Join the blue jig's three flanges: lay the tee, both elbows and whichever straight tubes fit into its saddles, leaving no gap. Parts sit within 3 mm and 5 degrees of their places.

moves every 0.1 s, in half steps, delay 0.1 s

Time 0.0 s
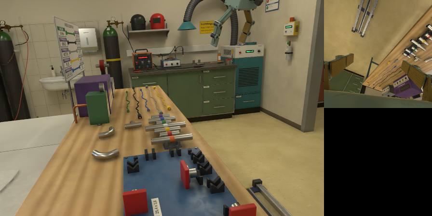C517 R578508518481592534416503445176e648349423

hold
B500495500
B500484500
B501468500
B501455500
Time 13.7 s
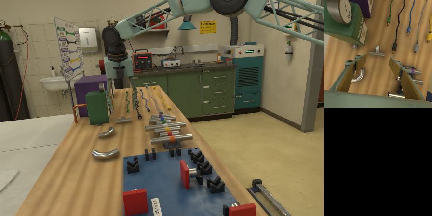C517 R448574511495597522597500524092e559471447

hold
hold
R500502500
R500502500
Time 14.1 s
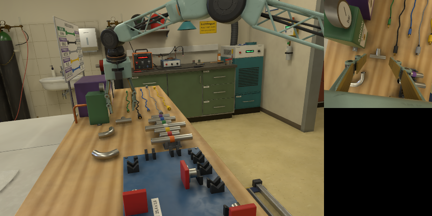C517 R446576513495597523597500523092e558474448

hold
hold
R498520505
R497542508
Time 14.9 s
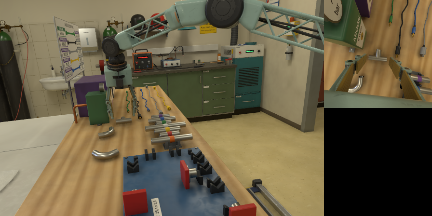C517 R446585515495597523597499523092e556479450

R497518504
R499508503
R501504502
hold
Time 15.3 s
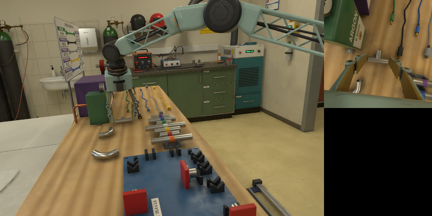C517 R445590516495597523597500523092e555482451

hold
hold
R500500500500500500460
R500500500500500500460
R500500500500500500460
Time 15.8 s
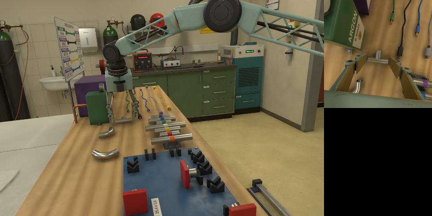C517 R445590516495597523597500523092e556482451

R499500498500498500460
R500500500500500500460
R500500500500500500490
R502486499500500500490
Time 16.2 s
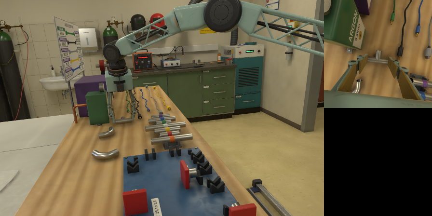C517 R445590516495597523597500523079e556482451

R503458496501498502490
R509436482500494504500
R523430462500486504500
R535438445499482503500
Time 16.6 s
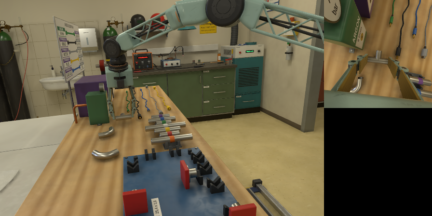C517 R447581514492597523596502527079e560469448

R544444431497478504500
R548454425497474504500
R555462417497472504500
R559468411496472504500
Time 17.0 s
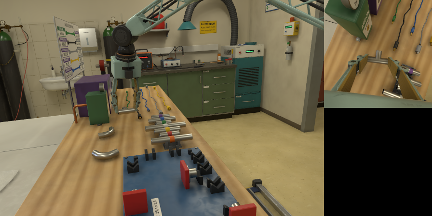C517 R456571500483596522590506543079e573443439

R562472405496470504500
R561476403496470502500
R561480403498470501500
R561484403498472501500
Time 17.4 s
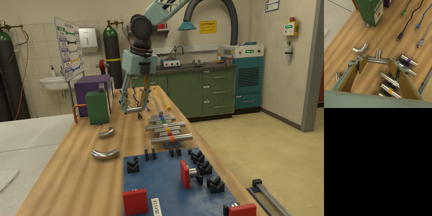C517 R467566483474595519580510559079e584428431

R561488403500470500500
R561488403500470500500
R561490403500470500500
R561492403500472500500
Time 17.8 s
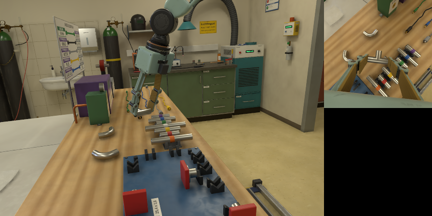C517 R480564463468593515565510575079e597414421

R563496402501470497500
R562498400502470495500
R560500401502470495500
R560500401502470495500
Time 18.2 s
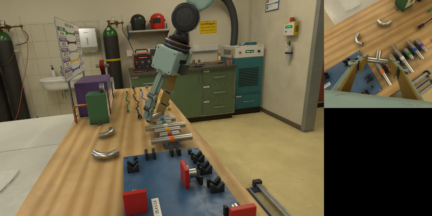C517 R495562440464593511546508589079e610402410

R561502403502468495500
R560504401502468495500
R560506401501468493500
R560508401500468491500
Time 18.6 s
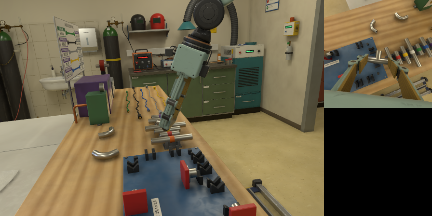C517 R506563422463593507528504596079e617398403

R560510401501468488500
R560514401501466488500
R559518402501466488500
R559524404500466487500
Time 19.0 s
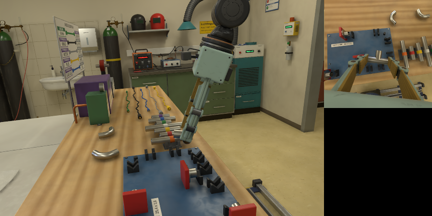C517 R519565402467594502506500600079e623394395

R549530418499470485500
R535530440498478487500
R519524466497486490500
R507518483496494493500
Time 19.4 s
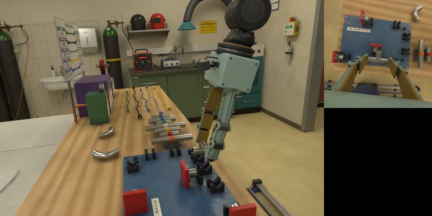C517 R531571385474597498484498599079e622394388

R499510494
hold
hold
R500498500
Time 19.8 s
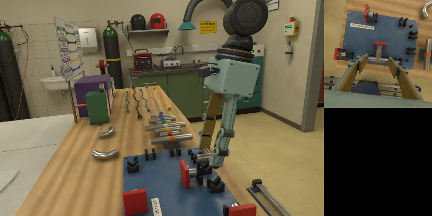C517 R531573383477597496483500599079e620395388

R500500500
R500510500
R498524501
R498536501
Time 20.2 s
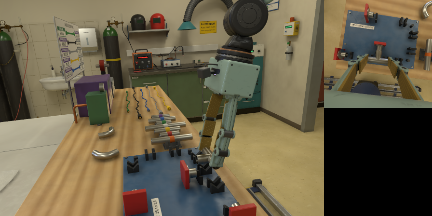C517 R531574383476597496483500599079e620395388

R500540500
R500534500
R498524501
R498514501
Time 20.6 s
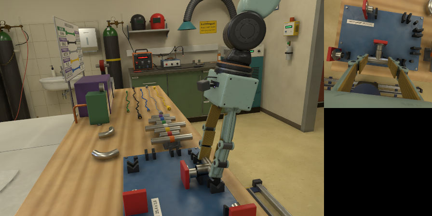C517 R531582383476597496483500599079e613399388

R497508499
R497502499
hold
R500500500
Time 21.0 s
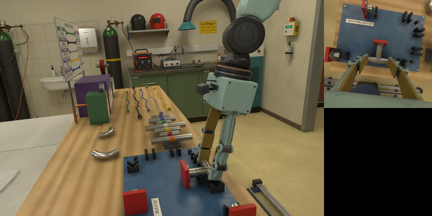C517 R530583383476597496483500599079e612400388

hold
R500502500500500500510
R500500500500500500507
hold
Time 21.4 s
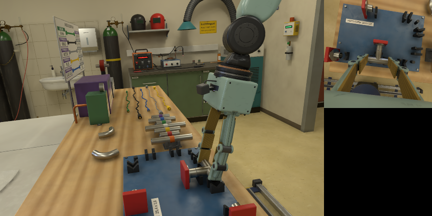C517 R530583383476597496483500599081e612400388

hold
hold
R504482500
R510458502
R513432518500500504500
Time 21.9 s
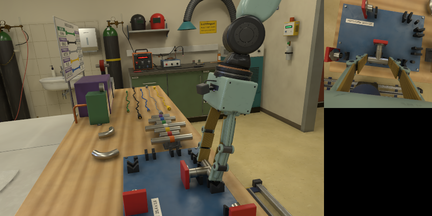C517 R531581383476597496483500599086e615398388

R509424540500500509500
R501430566500502509500
R491444585501504506500
R481462597503504505500
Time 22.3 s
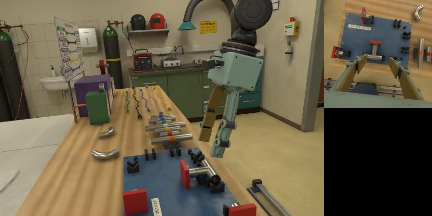C517 R532566393471595496484499599086e629391394

R479470602504504504500
R478478605
R476484605504504503500
R474488606
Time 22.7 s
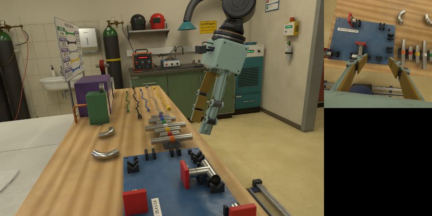C517 R527560414468595497485498599086e631391403

R475490604
R474494605
R472498605504500503500
R472500605
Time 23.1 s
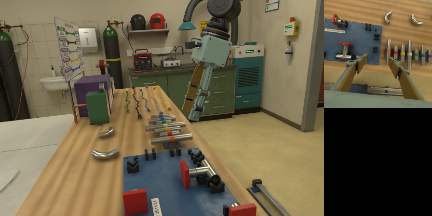C517 R523558432468595497486498599086e628393411

R472502605503500501500
R468506603501498502500
R467510601499498503500
R472514588498498501500
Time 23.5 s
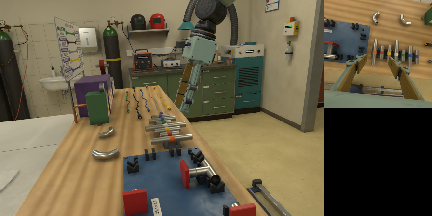C517 R516558456467594495484499599086e621399426

R476516565500498500500
R483516537
R492512515
R496506504504500503500
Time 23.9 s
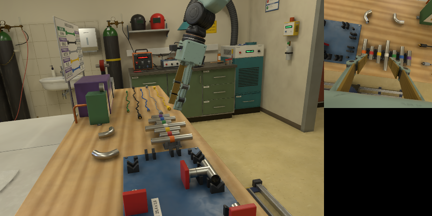C517 R511561468468595493483501598086e617403432

hold
hold
hold
R497512499500500500460
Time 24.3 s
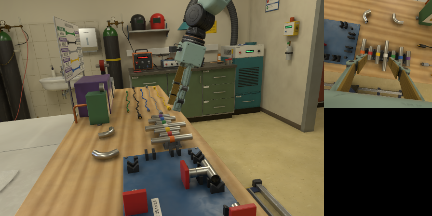C517 R511562468467594494482500598086e617403432

R492526497500500500460
R487536497500500500460
R487534497500500500460
R488532499500500500471
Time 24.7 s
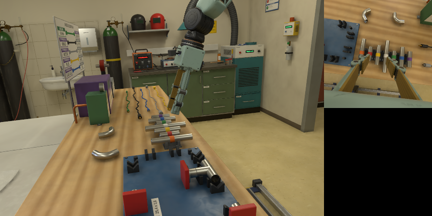C517 R509567468467594494482500598053e612406433

R488532499
R488534499
R489532496
R489532496
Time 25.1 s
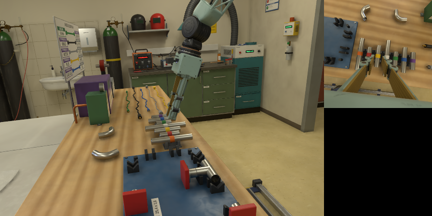C517 R507573468468594494482500598031e609409435

R487534497
R486540498
R486542498
R487538497
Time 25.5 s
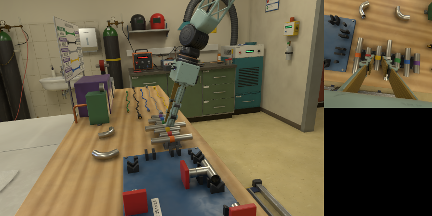C517 R505580467468594494482500598031e603413436

R488530499
R493516499
R496512500
hold
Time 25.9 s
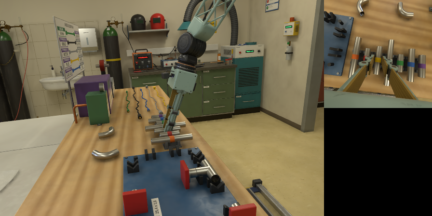C517 R502587467468594494482500598031e599418438

hold
hold
R500498500500500500469
R500500500
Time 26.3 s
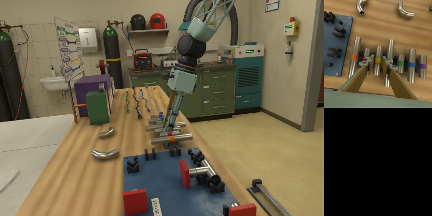C517 R502587467467594494482500598031e599418438

hold
hold
R500496500
R500472500
R502446495501498502500
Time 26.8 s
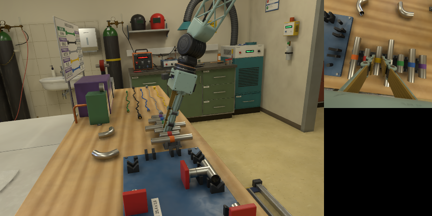C517 R502587467467594494482500598024e600417437

R512430470504490504500
R517432440509478505500
R524446417513470505500
R526464404513464503500
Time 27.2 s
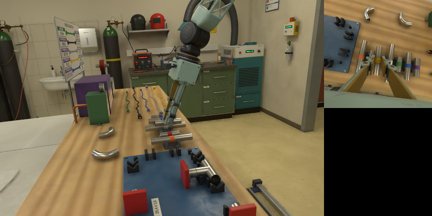C517 R504575461465593495475496597024e607409431

R527480402509462500500
R528484404508462498500
R528488404506460499500
R528490404505460497500
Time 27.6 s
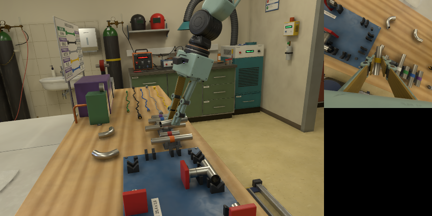C517 R510569439465593495449485585024e615401417

R527494406504460498500
R527494406503460496500
R527496406503460496500
R527498406501460497500
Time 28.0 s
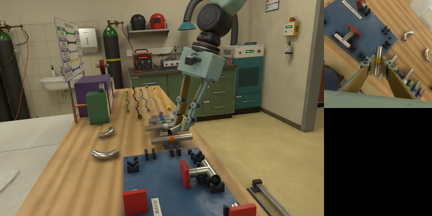C517 R516567420467594490427482566024e618397409

R526500409501460497500
R526500409498460496500
R526502409498460496500
R525504412496460496500
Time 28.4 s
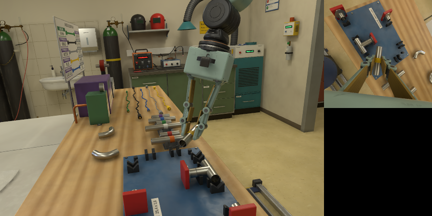C517 R522567401472595484412482543024e620396402

R525504412496460496500
R525506412493460495500
R525508412493460495500
R525510414493460495500
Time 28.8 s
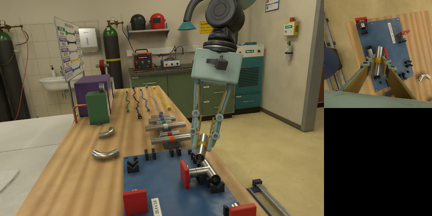C517 R527568385479595478403484520024e619396397

R524512417490460494500
R523516420490462494500
R518520433489470492500
R514520451492478493500
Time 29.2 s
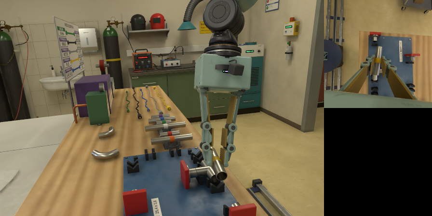C517 R532570368490595470401488493024e615398392

R507516474493486495500
R503510487
R501504497
hold
